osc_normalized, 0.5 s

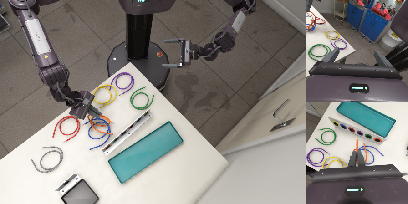R 586 -296 141, 28 52 -80, 88 -47 0, 5. L 337 54 177, -27 -90 -35, -95 21 21, 110. Camera 894 -195 1136, -31 14 -94, 17 98 9

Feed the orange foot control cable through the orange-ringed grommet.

[0.028, 0.002, 0.053, 0.000, 0.002, -0.067, 1.00, 0.000, 0.000, 0.000, 0.000, 0.000, 0.000, -1.00]
